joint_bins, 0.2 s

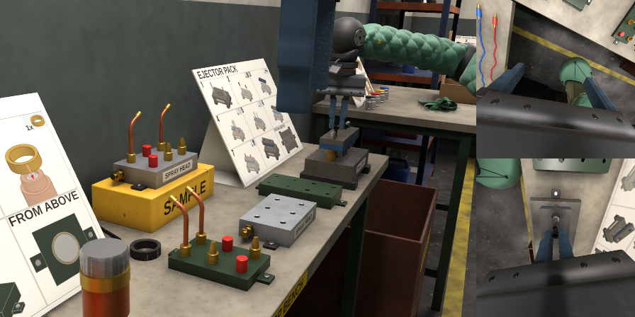R joints 134 74 -115 129 -71 97 -42, 543 -382 147, 0 0 -100, 100 9 0, 12. L joints 148 73 -109 115 -58 116 -133, 515 452 351, 0 0 -100, 0 -100 0, 110. Torso joints 505. Camera 465 835 403, 25 -93 -28, -96 -27 4

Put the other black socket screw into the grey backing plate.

128 128 128 128 128 128 128 0 128 128 128 128 128 128 128 255 128
